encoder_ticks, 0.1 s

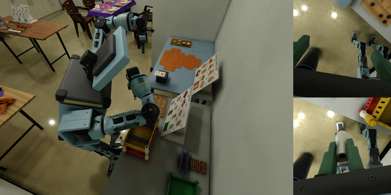R joints 114 -2 -80 106 -87 99 -79, 315 88 302, 0 1 -100, 15 -99 -1, 18. L joints 13 125 25 97 126 -96 20, 412 434 483, 0 0 -100, 0 -100 0, 110. Torso joints 434. Base. Camera 317 -620 1070, 8 65 -75, 99 -12 0
3346,2021,1139,3259,1062,3177,1145,18,2196,3470,2335,3156,3479,957,2281,110,434,0,0,2048

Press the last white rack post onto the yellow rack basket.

3346,2018,1139,3256,1062,3177,1144,0,2195,3468,2334,3155,3478,957,2279,110,434,1,-25,2048
